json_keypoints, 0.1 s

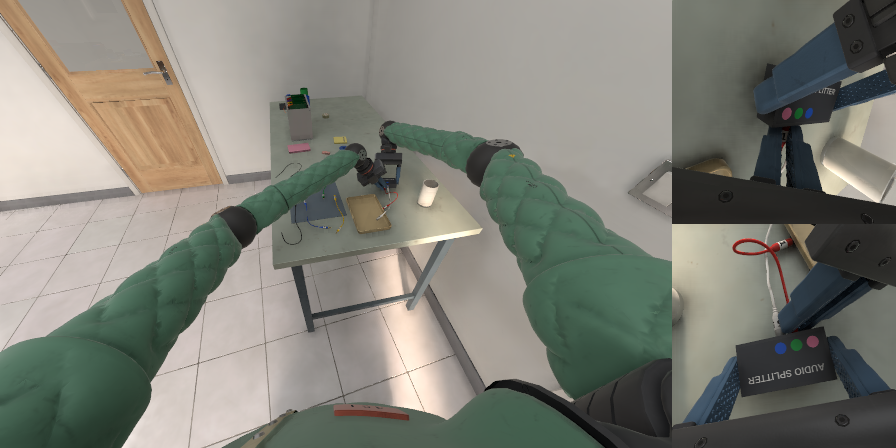R 934 -350 36, -57 9 -82, 16 99 0, 80. L 901 -324 36, 2 -65 -76, -12 -76 64, 7. Camera 148 -16 620, 69 -9 -72, -14 -99 0
{"right": {"points": [1002.7, -360.7, 133.6, 926.3, -398.9, 35.7, 942.1, -300.6, 35.7]}, "left": {"points": [899.1, -246.2, 127.8, 899.8, -334.0, 45.0, 903.1, -313.9, 28.0]}}

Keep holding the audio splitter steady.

{"right": {"points": [1002.5, -360.7, 133.5, 926.8, -393.7, 35.6, 941.1, -305.3, 35.7]}, "left": {"points": [900.6, -245.4, 127.7, 901.7, -330.7, 42.7, 904.2, -315.5, 29.9]}}
